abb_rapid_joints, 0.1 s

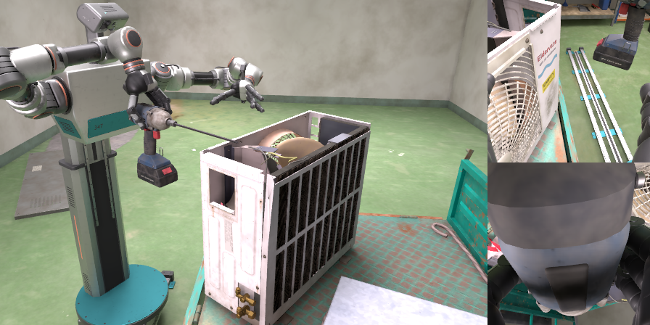R joints 117 39 -84 133 101 -92 9, 479 -127 1242, 35 3 -94, 6 100 5, 57, tips 0 -38 145, 23 32 147, 0 36 147, -23 34 147. L joints 53 75 -37 129 127 -40 58, 523 208 1234, 31 -92 -26, -95 -32 0, 126, tips 0 76 145, 23 -102 130, 0 -74 147, -23 -102 130. Torso joints 749. Base. Camera 1362 -867 1583, -55 74 -39, 80 60 1
T_ROB_R: MoveAbsJ [117.4,38.6,-84.1,133.1,100.9,-92.1,9.5], vmax, fine, tool0;
T_ROB_R: g_MoveTo 56.5;
T_ROB_R: Set_thumb [0.0,-38.2,144.7];
T_ROB_R: Set_index [23.0,32.2,146.8];
T_ROB_R: Set_middle [0.0,36.0,146.8];
T_ROB_R: Set_ring [-23.0,34.2,146.6];
T_ROB_L: MoveAbsJ [53.3,74.8,-36.9,128.8,126.6,-39.9,57.8], vmax, fine, tool0;
T_ROB_L: g_MoveTo 126.1;
T_ROB_L: Set_thumb [0.0,75.6,144.9];
T_ROB_L: Set_index [23.0,-102.3,129.5];
T_ROB_L: Set_middle [0.0,-74.0,146.6];
T_ROB_L: Set_ring [-23.0,-102.3,129.5];
Set_torso [748.8];
Set_base [0.0,0.0,0.0];

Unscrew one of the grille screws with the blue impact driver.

T_ROB_R: MoveAbsJ [120.2,32.3,-81.6,134.6,105.5,-91.9,17.7], vmax, fine, tool0;
T_ROB_R: g_MoveTo 41.9;
T_ROB_R: Set_thumb [0.0,-5.3,134.8];
T_ROB_R: Set_index [23.0,14.1,142.5];
T_ROB_R: Set_middle [0.0,15.7,142.7];
T_ROB_R: Set_ring [-23.0,14.9,142.4];
T_ROB_L: MoveAbsJ [53.2,75.1,-36.8,129.0,126.9,-39.8,57.6], vmax, fine, tool0;
T_ROB_L: Set_thumb [0.0,75.7,144.9];
T_ROB_L: Set_index [23.0,-102.2,128.7];
T_ROB_L: Set_ring [-23.0,-102.2,128.7];
